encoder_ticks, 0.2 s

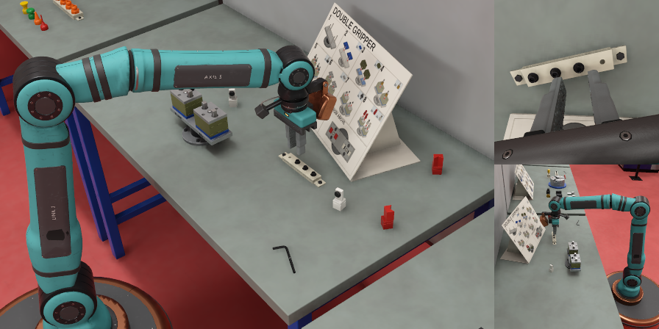R joints 19 4 98 0 77 -18, 665 -202 68, 0 0 -100, 0 100 0, 26. Base. Camera -163 -1333 1119, 41 67 -62, 82 -57 -8
2259,2096,3167,2049,2926,1838,26,0,0,2048

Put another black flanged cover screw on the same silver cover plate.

2258,2099,3177,2050,2914,1839,26,0,0,2048
